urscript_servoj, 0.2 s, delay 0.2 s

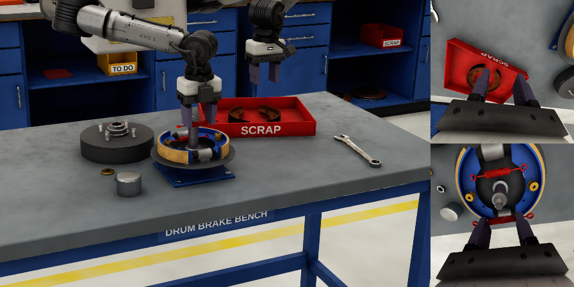R joints 96 10 -106 63 103 -80 50, 640 -44 150, -1 0 -100, -1 100 0, 49. L joints 116 42 -122 110 104 -71 60, 492 209 188, 0 0 -100, -1 -100 0, 46. Torso joints 306. Base. Camera 2049 -641 682, -85 39 -36, 41 91 1
servoj([1.6785, 0.1820, -1.8514, 1.0974, 1.7899, -1.3965, 0.8685]) # right
rq_move(123) # right
servoj([2.0250, 0.7292, -2.1246, 1.9262, 1.8122, -1.2411, 1.0556]) # left
rq_move(131) # left
set_torso([0.306])
set_base([0.000, 0.000, 0.0000])

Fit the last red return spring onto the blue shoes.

servoj([1.6295, 0.1702, -1.8572, 1.0791, 1.7602, -1.3617, 0.8848]) # right
rq_move(150) # right
set_base([0.000, 0.000, -0.0002])
